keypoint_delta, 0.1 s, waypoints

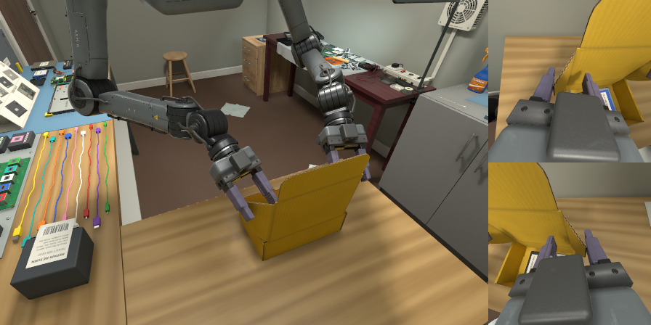R 32 409 351, 54 52 -66, -78 0 -63, 57. L 249 408 441, 9 52 -85, -99 0 -11, 55. Base. Camera 1437, 0 64 77, 100 0 0

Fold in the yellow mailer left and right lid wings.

R520495518475510474469510498 L473495497540509503518509521 B500500500
